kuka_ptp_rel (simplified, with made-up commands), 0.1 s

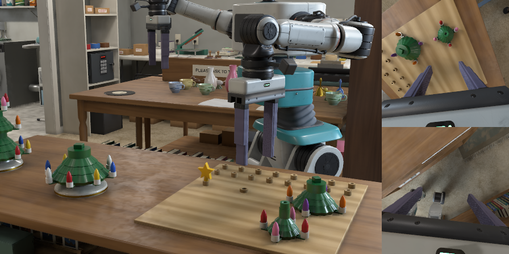R joints 114 44 -93 109 -69 97 -114, 404 -176 1031, 0 0 -100, 0 -100 0, 128. L joints 84 73 -77 64 -95 95 -78, 452 599 912, 0 0 -100, 93 35 0, 75. Torso joints 327. Base. Camera 953 1467 1203, -37 -90 -23, -93 38 0

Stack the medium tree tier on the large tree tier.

L: PTP_REL {A1 -1.54, A2 3.86, A3 -0.08, A4 5.00, A5 1.09, A6 -1.22, A7 -2.55}
L: GRIP(62.3)
